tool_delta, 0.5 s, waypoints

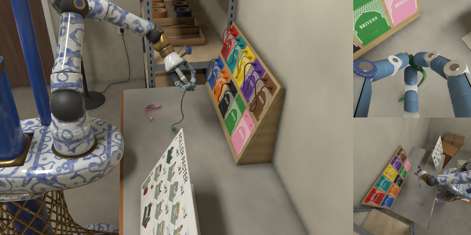R 49 708 1232, 55 71 -44, -78 25 -57, 9, tips 0 -13 147, 12 4 147, -11 4 146. Base. Camera 963, 0 57 82, 100 1 0

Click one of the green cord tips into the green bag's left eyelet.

R486435570500500500491t500499500i491499496m509498496 B500500500
